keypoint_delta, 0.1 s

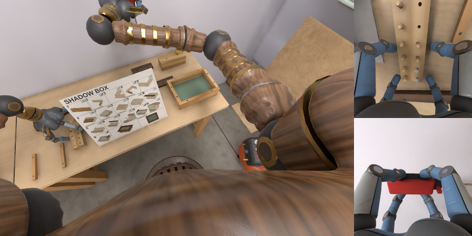R -204 274 718, 15 0 99, -70 71 10, 56, tips 0 -37 177, 37 0 177, -1 39 177, -38 1 177. L -594 717 276, 16 98 9, -27 13 -95, 113, tips 0 69 179, 64 0 179, 0 -64 179, -69 -1 179. Base. Camera 746, 0 91 42, 100 0 0

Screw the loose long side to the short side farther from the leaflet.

R500499500489511501511489498t497530484i458518473m515454470r547480468 L495477498505499513498502486t500491499i492500499m500508499r512501499 B500500500
